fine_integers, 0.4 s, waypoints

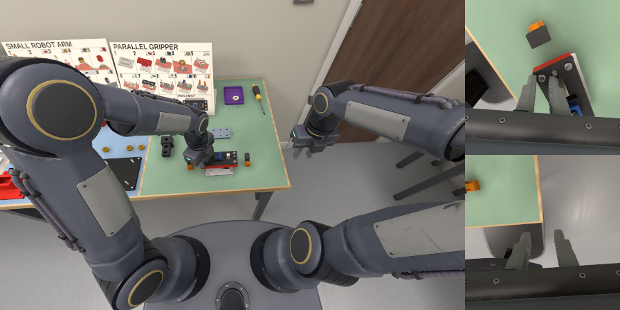R 337 -249 172, 0 0 -100, 0 -100 0, 32. L 385 77 78, 0 0 -100, 86 -51 0, 16. Base. Head -4 58. Camera 41 -6 671, 53 -4 -85, -7 -100 0
33705,-24851,17217,31384,44,45,3167,38532,7657,7787,27252,15595,-2,1619,0,0,0,-712,10137

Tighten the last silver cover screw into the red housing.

33704,-24864,17213,31376,46,50,3167,38462,7689,7796,26916,16173,-18,1619,2,-2,0,-717,10134
